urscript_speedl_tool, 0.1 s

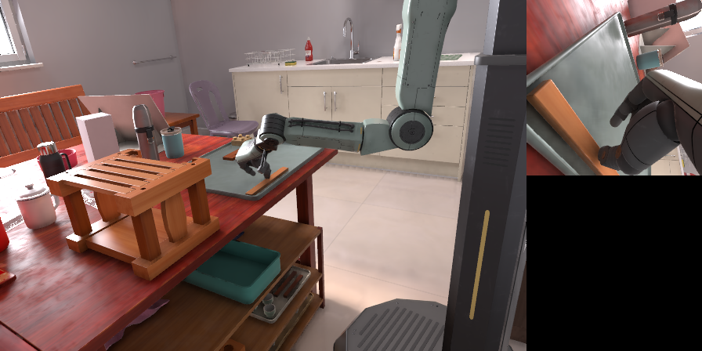R -51 431 1128, 24 81 53, -85 -8 52, 19, tips 19 29 149, 20 83 151, 8 52 89, -13 49 79. Base. Camera 469, -3 36 93, 100 9 0

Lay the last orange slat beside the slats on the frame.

speedl(in_tool([-0.016, 0.023, -0.014, 0.00, 0.00, 0.00]), a=5)
rq_move(214)
set_thumb([0.000, 0.000, 0.000])
set_index([0.000, 0.000, 0.000])
set_middle([0.000, 0.000, 0.000])
set_ring([0.000, 0.000, 0.000])
set_base([0.000, 0.000, 0.00])
